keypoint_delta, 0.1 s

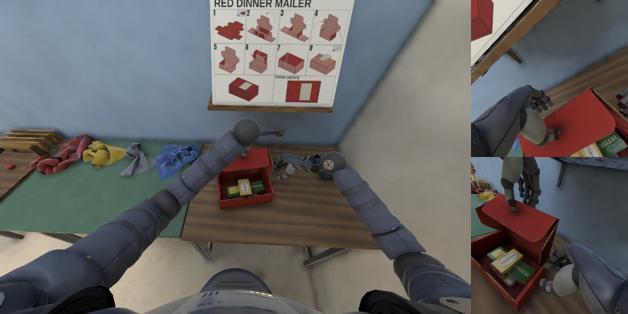R 176 547 387, -42 90 -9, -39 -9 91, 22, tips 15 28 125, 21 65 126, 4 65 126, -13 65 122, -28 65 109. L 28 453 430, -1 100 4, 14 4 -99, 45, tips 14 -17 124, 21 -77 125, 4 -77 125, -13 -77 121, -27 -79 109. Base. Head 1 49. Camera 1545, 0 75 66, 100 0 0

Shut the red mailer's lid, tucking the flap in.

R486500498498500506503501494t500504500i500496500m500497500r500498500l500500500 L499502501502500494501500503t500500500i500501500m500500500r500500500l500500500 B500500500 E499500
